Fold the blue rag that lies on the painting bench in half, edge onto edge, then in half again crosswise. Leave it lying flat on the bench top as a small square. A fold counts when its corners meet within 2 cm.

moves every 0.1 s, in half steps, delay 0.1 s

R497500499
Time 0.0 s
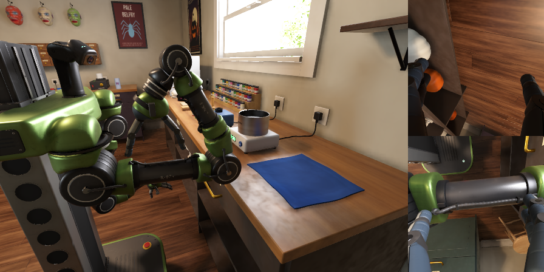C522 R463553374500600500595500530126t500425646i512574647m488574647e511577389 L420714531521588543409533477126t500575645i512426647m488426647e370657444

R497498499 L500498500
R497492499e500494500 L500492500e500492500
R497482499e500484500 L499482498e500484500
R497472499e500474500 L497472499e500472500
R497462499e500466500 L497464499e500462500
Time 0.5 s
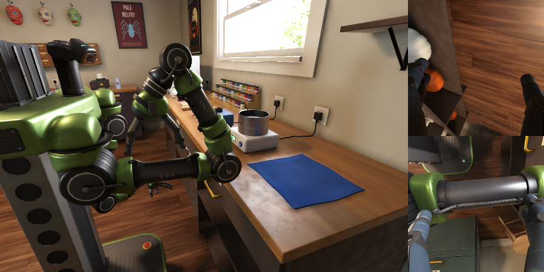C522 R463552374500600500595500530126t500425646i512574647m488574647e511576389 L420712531521588543408533477126t500575645i512426647m488426647e370656445

R500454500e500456500 L498454501e500452500
R500444500e500446500 L500444500e500446500
R500436500e500436500 L500434500e500442500
R497428499e500430500 L500428500e500442500
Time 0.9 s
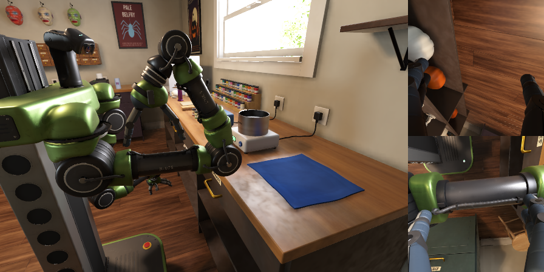C522 R463545374500600500595500530126t500425646i512574647m488574647e511570389 L420705531521588543408533477126t500575645i512426647m488426647e370649444

R497430499e500430500 L500430500e500442500
R497434499e500436500 L500434500e500442500
R497440499e500442500 L500438500e500442500
R497440499e500442500 L500440500e500442500
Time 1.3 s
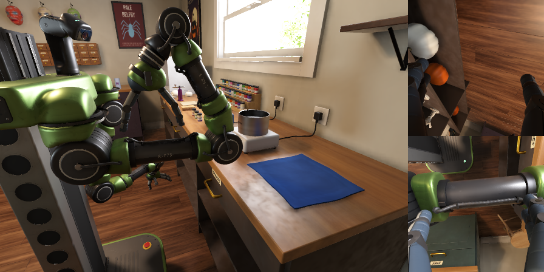C522 R463534374500600500595500530126t500425646i512574647m488574647e511559389 L420695531521588543408533477126t500575645i512426647m488426647e370641445

R497444499e500446500 L498444501e500442500
R497442499e500444500 L497442499e500442500
R497444499e500446500 L497444499e500442500
R497440499e500442500 L499440498e500442500
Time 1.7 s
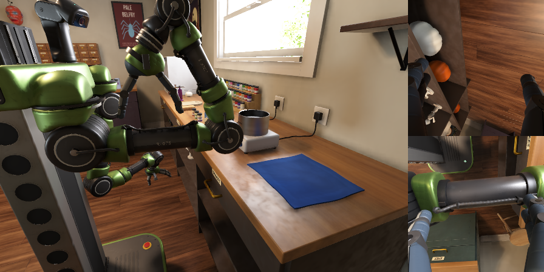C522 R463525374500600500595500530126t500425646i512574647m488574647e511550389 L420686531521588543408533477126t500575645i512426647m488426647e370632445

R497442499e500444500 L500442500e500442500
R498442501e500444500 L500442500e501442502
R498440501e500442500 L500440500e501442502
R498440501e500442500 L498440501e500442500
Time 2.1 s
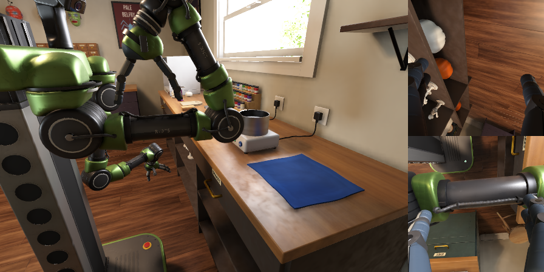C522 R463516374500600500595500530126t500425646i512574647m488574647e511541389 L420677531521588543408533477126t500575645i512426647m488426647e370623444

R497440499e500442500 L498440501e500442500
R497442499e500444500 L497442499e500442500
R497444499e500446500 L499444498e500442500
R499442498e500444500 L499442498e500442500
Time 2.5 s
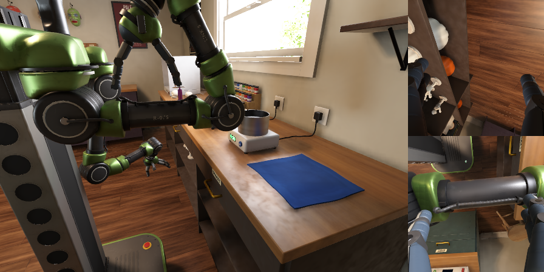C522 R463507374500600500595500530126t500425646i512574647m488574647e511532389 L420668531521588543408533477126t500575645i512426647m488426647e370614444

R499442498e500444500 L500442500e501442502
R497440499e500442500 L500440500e501442502
R497442499e500444500 L498442501e501442502
R497442499e500444500 L498440501e500442500
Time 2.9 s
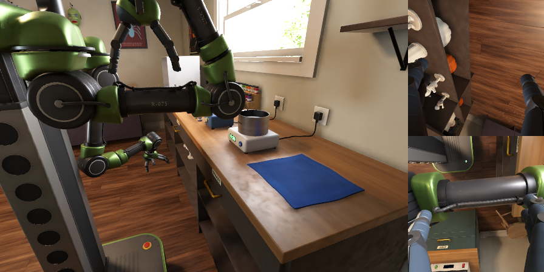C522 R463499374500600500595500530126t500425646i512574647m488574647e511523389 L420659531521588543408533477126t500575645i512426647m488426647e370605444

R497442499e500444500 L497440499e500442500
R497440499e500442500 L499440498e500442500
R497442499e500444500 L499442498e500442500
R497440499e500442500 L500442500e501442502
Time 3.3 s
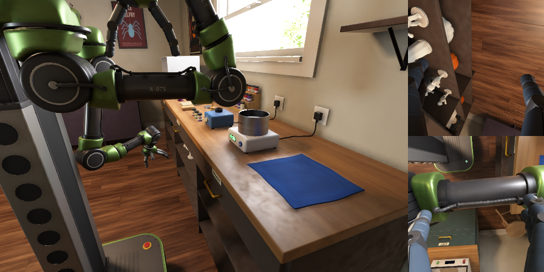C522 R463490374500600500595500530126t500425646i512574647m488574647e511515389 L420650531521588543408533477126t500575645i512426647m488426647e370596444

R497442499e500444500 L498442501e501442502
R497442499e500444500 L498442501e501442502
R497440499e500442500 L498440501e500442500
R497442499e500444500 L499440498e500442500
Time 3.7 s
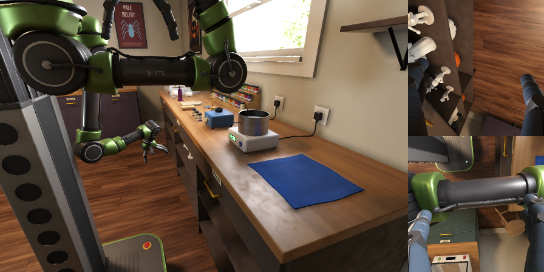C522 R463481374500600500595500530126t500425646i512574647m488574647e511506389 L420641531521588543408533477126t500575645i512426647m488426647e370587444

R497442499e500444500 L499442498e500442500
R497448499e500450500 L499448498e500442500
R497454499e498458501 L498456501e501442502
R497464499e498466501 L498464501e501454502
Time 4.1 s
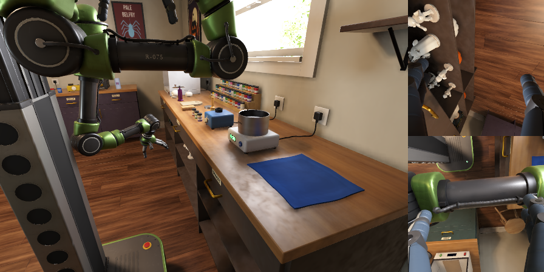C522 R463472374500600500595500530126t500425646i512574647m488574647e511497389 L420633531521588543408533477126t500575645i512426647m488426647e370578444

R497474499 L498474501e501468502
hold
hold
hold
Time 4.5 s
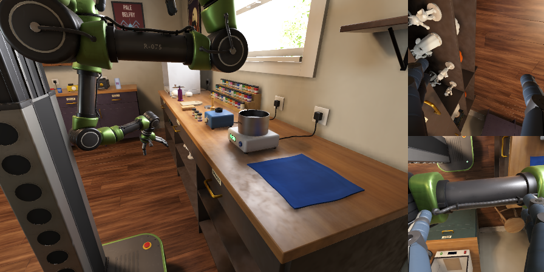C522 R463469374500600500595500530126t500425646i512574647m488574647e511492389 L420629531521588543408533477126t500575645i512426647m488426647e370572444

hold
R496498500503508501500t500504500i500496500m500496500 L504480514499508503500t500496500i500504500m500504500
R491502499506514504500t500512500i500488500m500488500 L510462528501516506500t500488500i500512500m500512500
R492506501508524509500 L518442547500526511500t500488500i500512500m500512500
R494512501512530512500t500511499i500490499m500490499 L523428553502532514500t500489500i500511500m500511500
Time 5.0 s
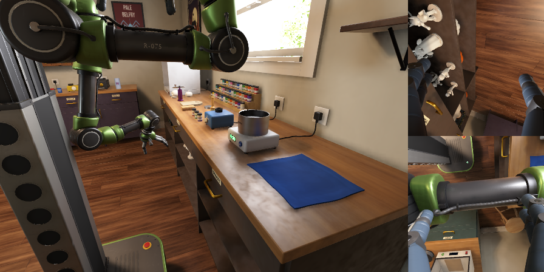C522 R463468374499600501596500528122t500430646i512569647m488569647e511492388 L420627533522588542407532480122t500571646i512431647m488431647e371572445

R499516503513538516500t500511499i500490499m500490499 L527414554502540519500t500489500i500511500m500511500
R502518506514542518500t500511500i500489500m500489500 L529406546504544520500t500489500i500511500m500511500
R507520506516544517500t500512500i500488500m500488500 L529400538505546522500t500489500i500511500m500511500
R509522507516544517500t500513500i500487500m500487500 L531398526507546521500t500489500i500511500m500511500
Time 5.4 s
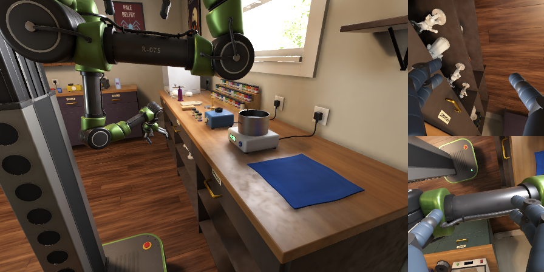C522 R463471375493599508599506510093t500444645i512555646m488555646e513497377 L425615541522590539403524499093t500556646i512446647m488446647e377575453

R514524507515544515500t500512500i500488500m500488500 L532398514509546520500t500489500i500511500m500511500
R518524507515544515500t500512500i500488500m500488500 L537400504511548519500t500489500i500511500m500511500
R523526508516546517500t500504500i500497500m500497500 L541404493510548518500t500489500i500512500m500512500
R527526508516546517500t500516498i500488499m500488499 L544408486510548518500t500497500i500502500m500502500
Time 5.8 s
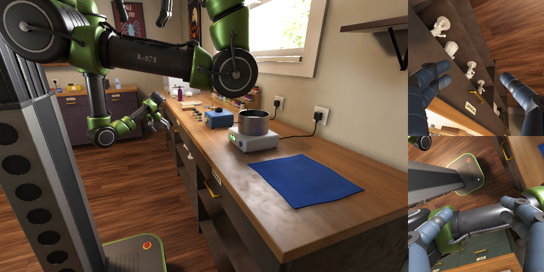C522 R465474377487597518598515488065t500459645i512541647m488541647e513505365 L430600544521591537404513524067t500543646i512458647m488458647e380576459

R530528509514546518500t500501500i500499500m500499500 L549410477512548517500t500485497i500512498m500512498
R532530508513546516500t500515497i500488498m500488498 L553414471513548516500t500498499i500501499m500501499
R534530509513546516500t500497501i500500501m500500501 L559418464513548516500t500485497i500513498m500513498
R536532508515546515500 L563422460513548514500t500502501i500500501m500500501
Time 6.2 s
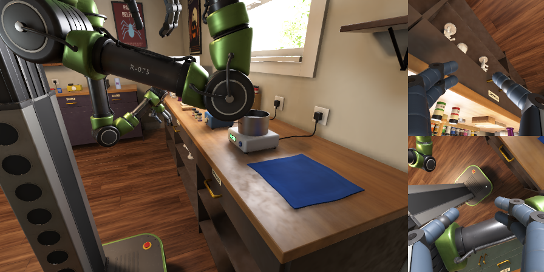C522 R469479378484594529590526466049t500467645i512534646m488534646e509515355 L437586541522590537412502548046t500531644i512468646m488468646e383576462

R541534509515546515500i500503501m500503501 L570426455513548514500
R543536508513546516500 L575428451513548514500
R545536509513546514500 L580432444512550512500
R548538510513546514500 L586436437510550513500
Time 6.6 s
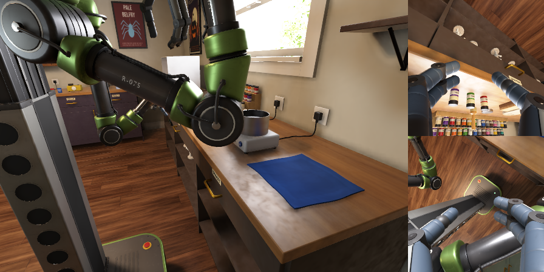C522 R476484380484590540577537448051t500465646i512533647m488533647e503526347 L448574535524590537427491568046t500532645i512469647m488469647e387576466

R550540509511546515500 L590438431509550511500
R551542508511546515500 L594440425509550511500
R555542507509546516500 L597444417508550509500
R559544505509548516500 L599446412508550509500
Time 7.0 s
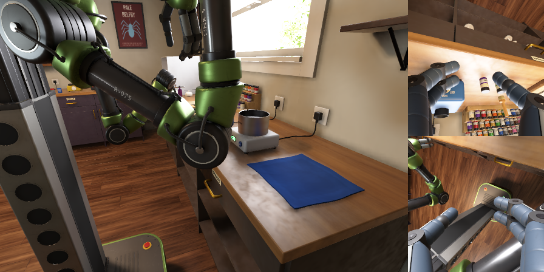C522 R484490382488586549559546434051t500465646i512534647m488534647e497536343 L462565524527590535449483584047t500533645i512468647m488468647e395576469

R561546504508548514500 L599450405508550508500
R563548505506548515500 L597450402506550508500
R567552504504548514500 L595452398505548507500
R571554502502548514500 L594454394503546507500
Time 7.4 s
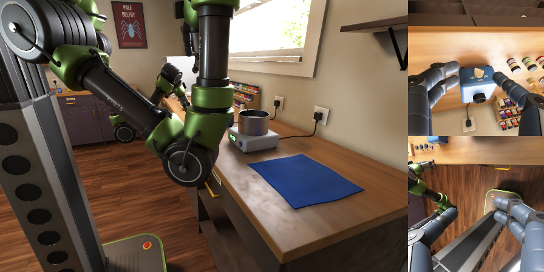C522 R494497383494583555537553424051t500465646i512534647m488534647e489545342 L477557510531590532473476593047t500533645i512468647m488468647e406574469

R574558499500548515500 L591456393503544507500
R575560496498548516500 L590456390503544507500
R578562495496548515500 L587458389501544508500
R579564492494548516500 L586458387501542508500
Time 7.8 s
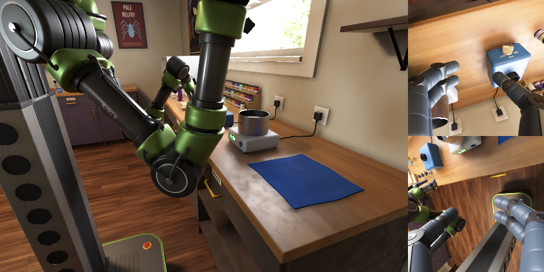C522 R505506383501582557512556418051t500465646i512534647m488534647e482552344 L492550494534590526497473596047t500533645i512468647m488468647e419571465

R580568489491548515500 L585460385501542508500
R580570489489548516500 L583460384501542508500
R581574487487546516500 L583462384502542510500
R581574485487546516500 L583462384502542510500
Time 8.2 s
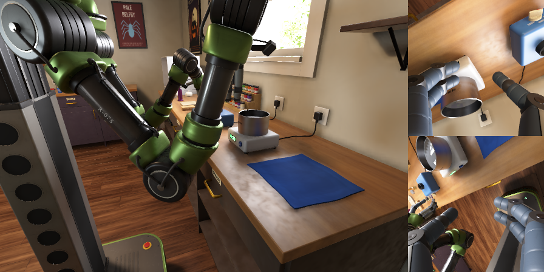C522 R519516381507585553486553416051t500465646i512534647m488534647e477556346 L506544476534592519520473594047t500533645i512468647m488468647e431566458

R581576485486544517500 L585466383503542512500
R582578482484544518500 L585468383503542512500
R582578482484544518500 L587474382503542512500
R581578480482544519500 L587480382501542513500
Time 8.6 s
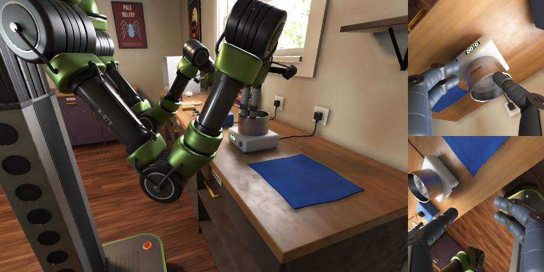C522 R532528378510589545462545419051t500465646i512534647m488534647e474559349 L519539458532594514542473587047t500533645i512468647m488468647e441558450

R581580480482544519500 L589492383502542514500
R580580479482544519500 L593502386503542516500
R583580480482542519500 L594518390502542519500
R582580478480542519500 L597532395500542520500
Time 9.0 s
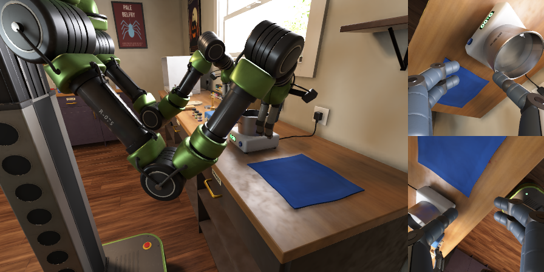C522 R545541374509593534440532427051t500465646i512534647m488534647e474560352 L533537439526596509562476575047t500533645i512468647m488468647e450549443

R585580479480542519500 L595550402500544520500
R584580477479542518500 L594566410498544520500
R585580479479542518500 L588584421499544522500
R582578478479542518500 L582596432497544523500
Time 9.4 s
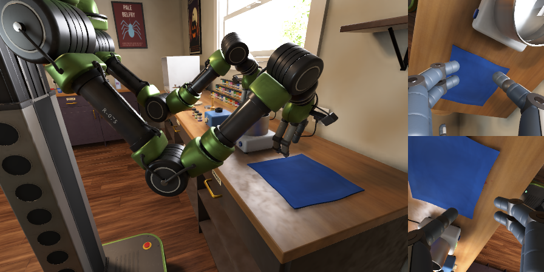C522 R558554370504597523422518440051t500465646i512534647m488534647e476559355 L548543423517598505580483558047t500533645i512468647m488468647e457539438

R578574479479540518500 L568604447496542521500
R571568483480536515500 L557606460495538519500
R561556485483532512500 L541596474496532515500
R547544488488526507500 L528580484496526511500
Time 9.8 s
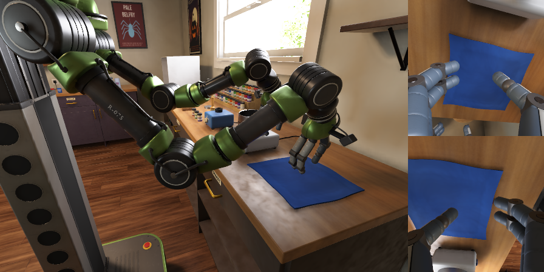C522 R570566366498599513410504457051t500465646i512534647m488534647e480555357 L560558413505600502592495539047t500533645i512468647m488468647e463529436

R529526492492516506500 L514552492
R514512496 L506528498
L500510500497504499500
hold
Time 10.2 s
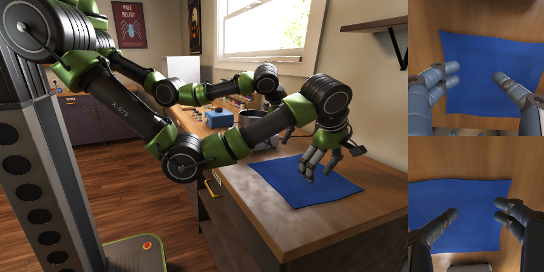C522 R576572364494600508406497467051t500465646i512534647m488534647e484552358 L563569410500600500596500528047t500533645i512468647m488468647e466525436

hold
L497498503500500500500
hold
hold
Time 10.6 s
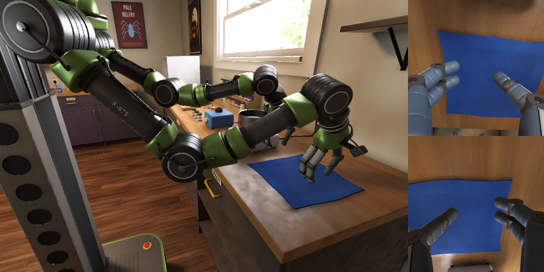C522 R576572364495600507406497467051t500465646i512534647m488534647e484552359 L563569410500600500596500527047t500533645i512468647m488468647e466525437

hold
hold
L496496502
R494496502 L494494502
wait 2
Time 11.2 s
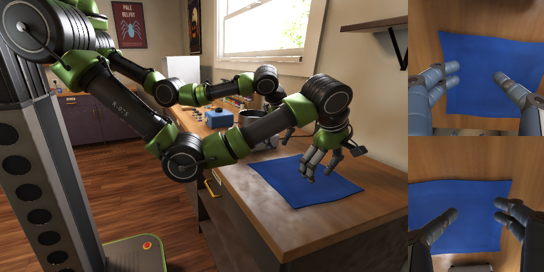C522 R576572365495600507406497467051t500465646i512534647m488534647e484552359 L563569411500600500596500527047t500533645i512468647m488468647e466525437

hold
hold
R497510503 L495514504
R496522506499502498500 L492530508
R493540509 L490550513
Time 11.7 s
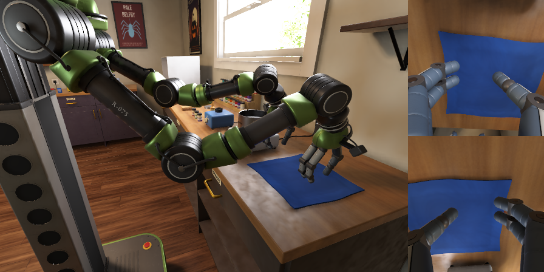C522 R576572365495600507406497467051t500465646i512534647m488534647e484553359 L563569411500600500596500527047t500533645i512468647m488468647e466525437

R492550512 L489562516
R492556512 L487568516
R492558512502500499500 L487568516
R493550509 L488560514
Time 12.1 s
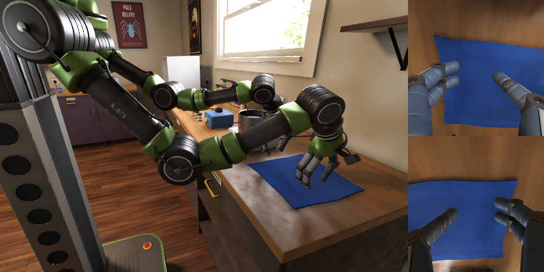C522 R575579366495600507405498468051t500465646i512534647m488534647e481555359 L562578412500600500596500527047t500533645i512468647m488468647e464529438

R494540507501502497500 L490550511
R495526504 L492532508
hold
hold
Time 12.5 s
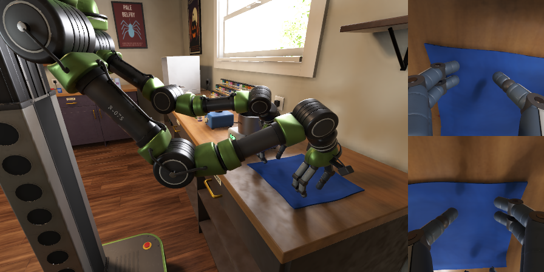C522 R575586367496600508405498469051t500465646i512534647m488534647e478557360 L561586414500600500596500527047t500533645i512468647m488468647e463532439

R496500502500500500500
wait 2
R496500502 L498500501
R498504501500498500500 L498502501499498498500
R498508501 L498506501
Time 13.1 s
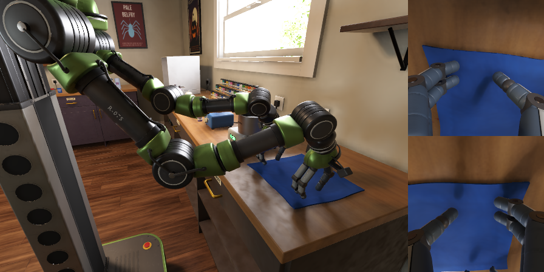C522 R575587367496600508405499469051t500465646i512534647m488534647e477558360 L561587414500600500596500527047t500533645i512468647m488468647e462533439

R498510501 L498508501
R498510501 L496510500
R496510502 L496510500
R496510502 L496512502
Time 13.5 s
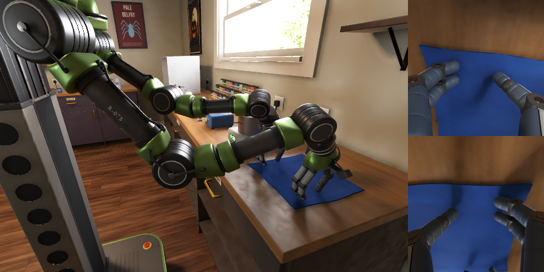C522 R575589367496600508405498468051t500465646i512534647m488534647e477558360 L561589414500600500596500528047t500533645i512468647m488468647e462533439

R496510502 L496512502
R496512502 L496510502
R498498501 L496498502
Ri500501500
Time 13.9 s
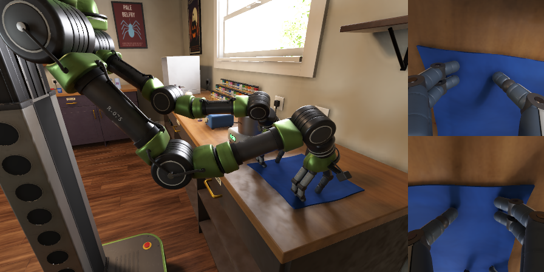C522 R575590367496600508405499468051t500465646i512534646m488534647e477558360 L561590414500600500596500528047t500533645i512468647m488468647e462532439

Li500499500m500499500
hold
R496498502
hold
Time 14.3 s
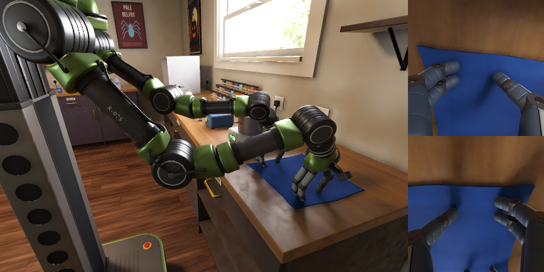C522 R575590367496600508405499468051t500465646i512534646m488534647e477558360 L561590414500600500596500528047t500533645i512468647m488468647e462533439

R494498501 L496498502i500499500m500499500
R487500499 L487498499
R476500495499500503500 L477500497
R464500492 L464502492502500499500
R453500487t500500499i500501501 L454502489
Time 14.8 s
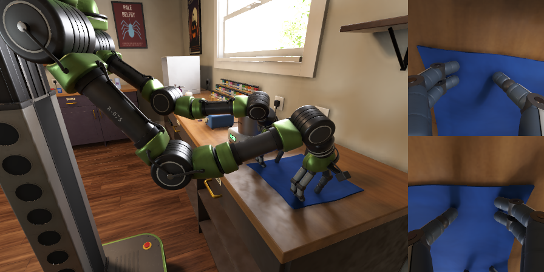C522 R574590367496600508405498468052t500465646i512534646m488534647e476559360 L560590414500600500596500528047t500533645i512468646m488468646e461534439

R449500487 L449502487
R448500485 L446502486
R454500489 L453502487i500498500
R463500490 L461502491
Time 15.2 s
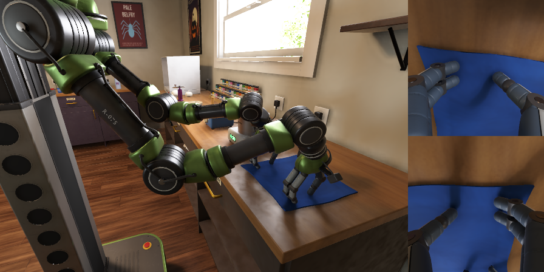C522 R567590365495600507405498468052t500464645i512533647m488534647e471562359 L553590412501600500596499528047t500533645i512469646m488469646e456541439

R473500494t500501501 L473502494m500498500
Ri500502500 Li500498501m500498501
hold
hold
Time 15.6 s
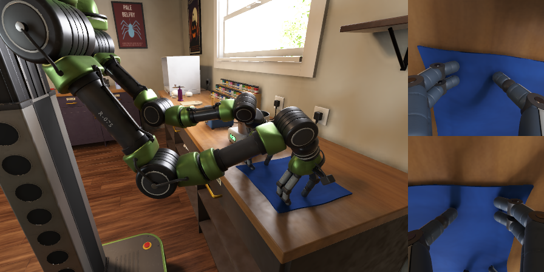C522 R563590364495600507405498468052t500464645i512533647m488534647e467564359 L549590411501600500596499528047t500533645i512468646m488469646e452545439

Lm500497501
hold
R498498501t500499500i500504500m500502500 L496500502t500502500i500496500m500495500
R498484501t500498500i500505500 L496486502i500495500m500495500
R498468501m500502500 L498468501m500494500
R503448501t500498500 L500444500500500500500
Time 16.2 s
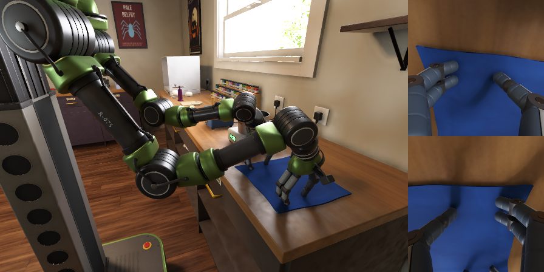C522 R562589364495600507405497468055t500464646i512536647m488535647e467564359 L548590411500600500596500528051t500534645i512466646m488466647e452545439

R509434501499502498500t500499500i500499500 L506426499i500500501m500500501
R525430502 L522422501i500502500m500502500
R544434505 L543424503m500503500
R559446505 L558436508
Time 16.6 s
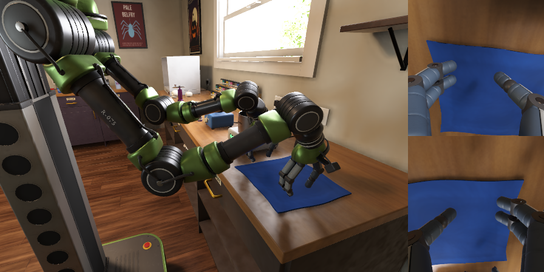C522 R564580364495600507405498469056t500463646i512537647m488535647e471562359 L550580410500600500596500528053t500535645i512465647m488464647e454543438

R566460506 L565448509
R560472507 L560462509
R548482505 L549472507
R528488505 L530482504
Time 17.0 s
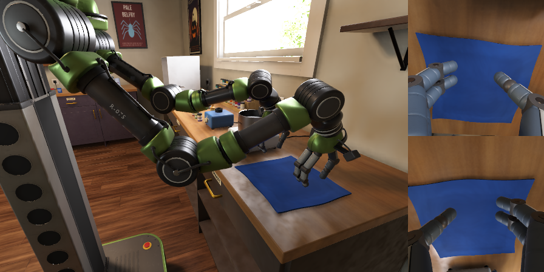C522 R574574364495600507405497469056t500463646i512537647m488535647e481555359 L560572411500600501596500528052t500535645i512466647m488466647e462531437

hold
L503494503
L499496503500502500500
hold
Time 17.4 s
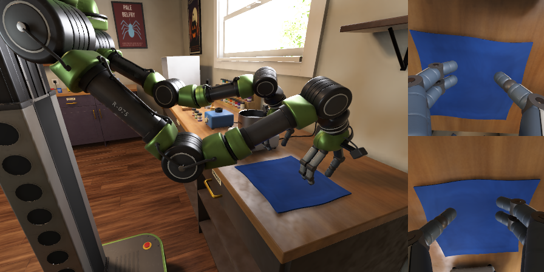C522 R577573365495600507405498469056t500463646i512537647m488535647e484553359 L563571412500600500596500528052t500535645i512466647m488466647e466526437

hold
R498498501
R498500501 L496500502
R497510503 L495512504
R496522506 L494528507
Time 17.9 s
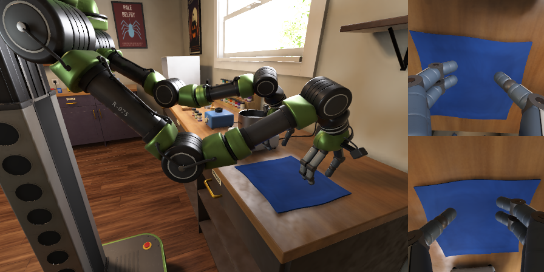C522 R577573365495600507405498469056t500463646i512537647m488535647e484553359 L564571412500600500596500528052t500535645i512466647m488466647e466525437

R493538509 L493548509
R492550512502498499500 L492560512
R492556512 L491568515499498498500
R492556512 L491568515
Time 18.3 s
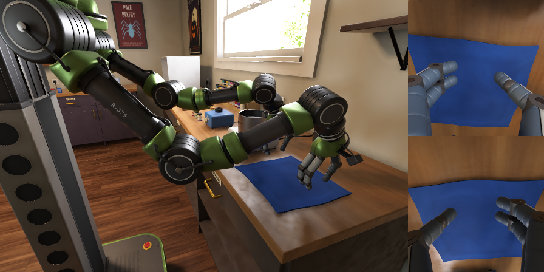C522 R577579366495600508405498469056t500463646i512537647m488535647e482554359 L563578413500600501596500528052t500535645i512466647m488466647e465527438

R492550512 L492560512
R493538509 L491550510
R494526507 L492532508
hold
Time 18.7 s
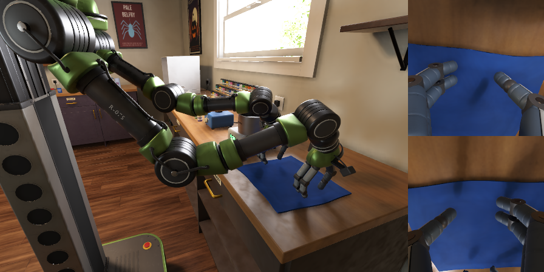C522 R576587367495600508405498468056t500463646i512537647m488535647e479556360 L562587415500600500596500528052t500535645i512466647m488466647e464531439

L496504502
hold
hold
hold
R498498501 L496498502
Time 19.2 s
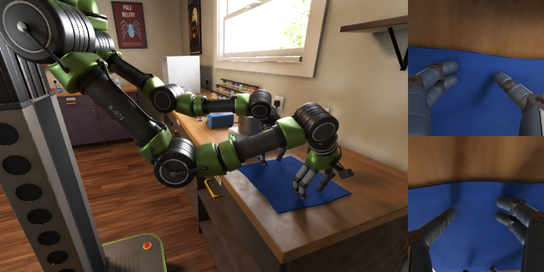C522 R576588368495600508405498468056t500463646i512537647m488535647e478557360 L562589415500600500596500528052t500535645i512466647m488466647e463531439

R498500501 L496500502
R498504501500502500500 L496504502
R498508501 L496508502498502501500
R496510502 L496510502
R496510502 L496510502
R496510502 L496510502500500500500
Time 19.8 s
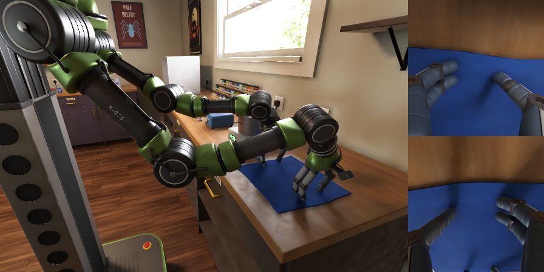C522 R576590368495600508405498469056t500463646i512537647m488535647e478557360 L562590415500600500596500528052t500535645i512466647m488466647e463531439

R496512502 L496512502
R498498501 L496498502
Rt500501500
hold
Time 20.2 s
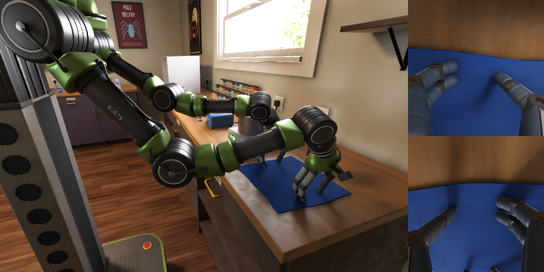C522 R576590368496600508405499469056t500462646i512536646m488535647e478557360 L562590415500600500596500528052t500535645i512466646m488466647e464530439

hold
Ri500499500 L496498502
hold
Rt500505500i500495500m500495500 Lt500495500i500505500m500505500
R496500502 L496500502
